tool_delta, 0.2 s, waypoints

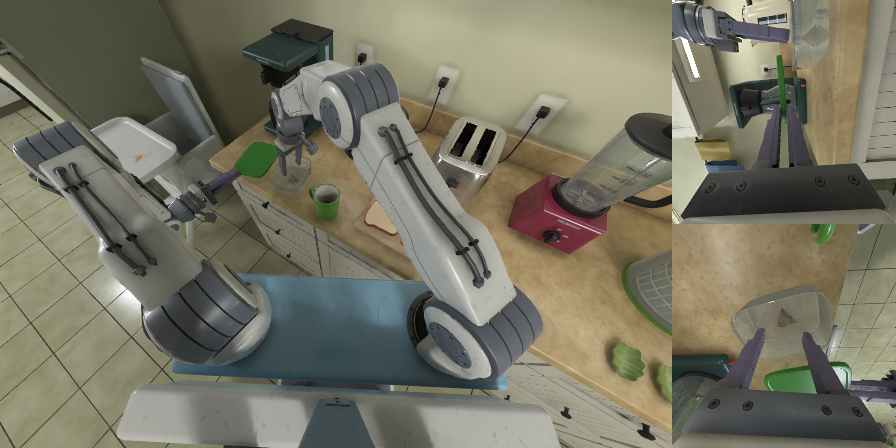R -151 547 553, -16 98 14, -66 0 -75, 54. L -326 538 516, 64 0 77, 0 100 0, 8. Camera 621, 0 86 51, 100 0 0

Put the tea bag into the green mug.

R504500542500500500500 L500500500500500500492
